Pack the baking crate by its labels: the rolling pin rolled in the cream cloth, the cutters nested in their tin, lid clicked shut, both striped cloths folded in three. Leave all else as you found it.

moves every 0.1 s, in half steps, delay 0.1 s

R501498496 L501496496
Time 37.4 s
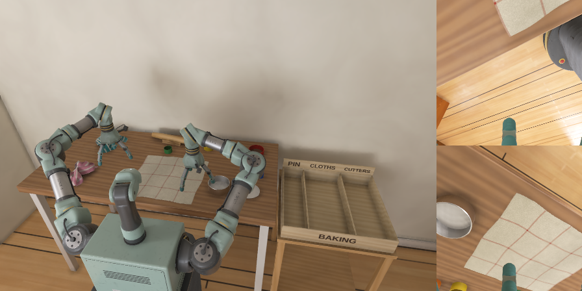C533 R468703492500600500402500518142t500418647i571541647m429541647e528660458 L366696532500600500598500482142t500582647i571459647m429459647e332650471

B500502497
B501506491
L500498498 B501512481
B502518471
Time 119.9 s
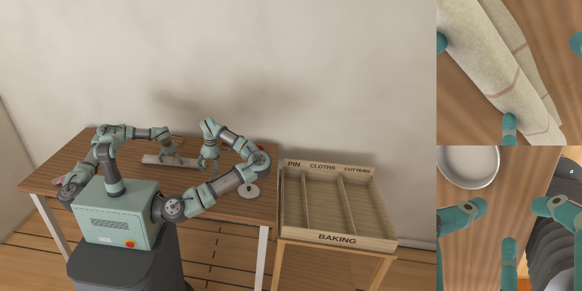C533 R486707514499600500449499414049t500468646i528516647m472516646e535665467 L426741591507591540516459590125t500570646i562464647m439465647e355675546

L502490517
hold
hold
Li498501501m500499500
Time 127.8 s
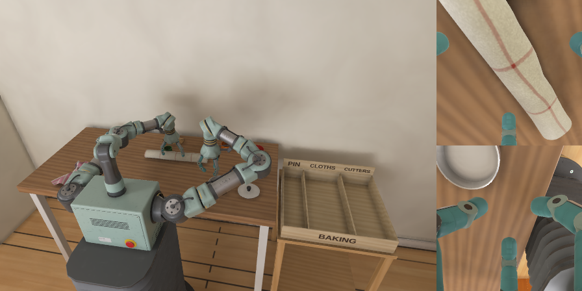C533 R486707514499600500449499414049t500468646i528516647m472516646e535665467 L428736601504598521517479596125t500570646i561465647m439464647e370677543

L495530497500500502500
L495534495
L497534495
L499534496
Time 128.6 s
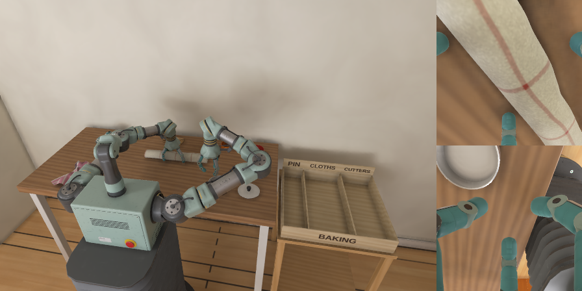C533 R486707515499600500449499414049t500468646i528516647m472516646e535665467 L427748601503598520518479596125t500570646i561465647m439464647e370683544

hold
L497498497
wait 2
Lt500491500i493505500m507505500
Lt500488500i490506500m510506500
Lt500490500i490506500m510506500
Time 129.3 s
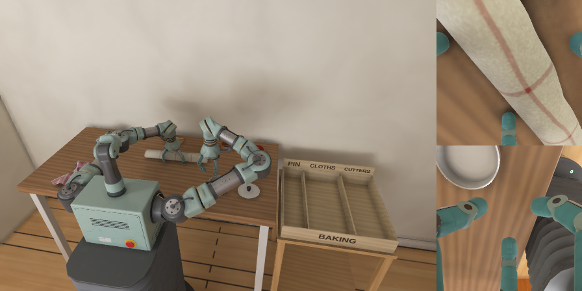C533 R486707515499600500449499414049t500468646i528516647m472516646e535665467 L427749601503598521517479596121t500568646i559466647m441465647e370684545

Lt500494500i489506500m510506500
Lt500496500i489506500m510506500
Lt500496500i489506500m510506500
Lt500493500i490506500m510506500
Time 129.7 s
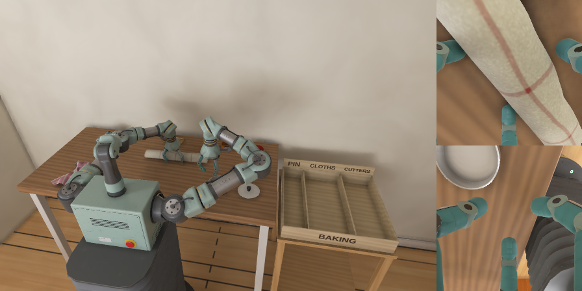C533 R486707515499600500449499414049t500468646i528516647m472516646e535665467 L427749601503598521517479596095t500558647i547473647m452472647e370684545

Lt500492500i490506500m510506500
Lt500491500i495503500m509505500
Lt500488500i496503500m504503500
Lt500488500i496502500m503502500
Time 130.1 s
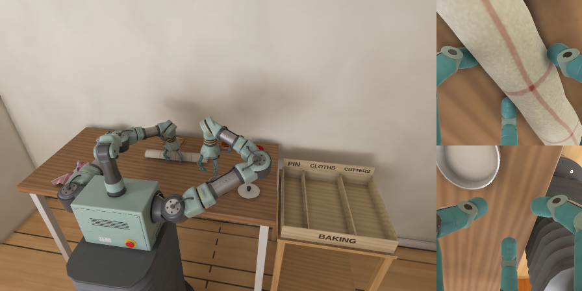C533 R486707514499600500449499414049t500468646i528516647m472516646e535665467 L427749601503598521517479596069t500548646i535480647m466480647e370684545

Lt500496499i492504498m507504498
Lt500487497i480512494m520512494
Lt500478493i471518487m530518487
Lt500476492i474517487m526517487
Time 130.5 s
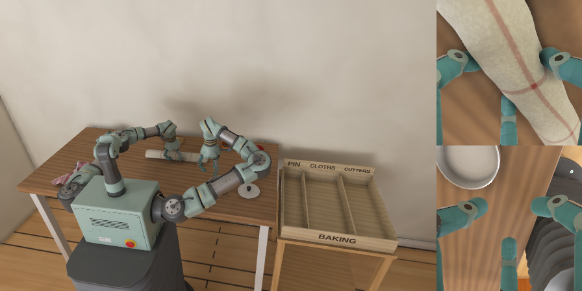C533 R486707515499600500449499414049t500468646i528516647m472516646e535665467 L427749601503598521517479596058t500541646i530481646m470482646e370684545

Lt500478494i485514492m515514492
Lt500482496i496509498m504509498
Lt500489498i506504502m495505502
Lt500496500i513500505m488500504
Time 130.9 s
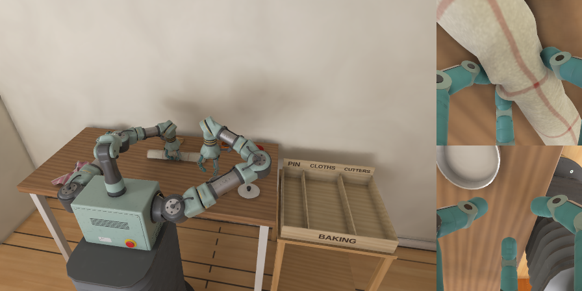C533 R486707515499600500449499414049t500468646i528516647m472516646e535665467 L427749601503598520517479596039t500542647i513484642m487485642e370684545

hold
hold
hold
hold
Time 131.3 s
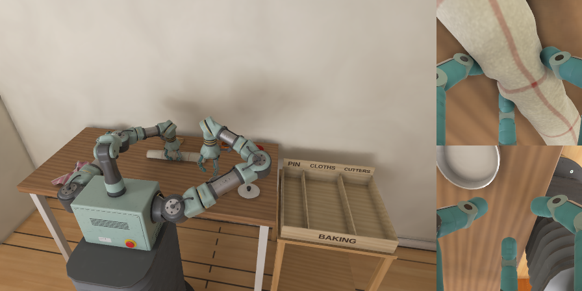C533 R486707514499600500449499414049t500468646i528516647m472516646e535665467 L427749601503598520517479596052t500542647i525482647m476483646e370684545

L497488497
L497478495
L497464493m499503500
L496456491498498500500
L497452487496498499500
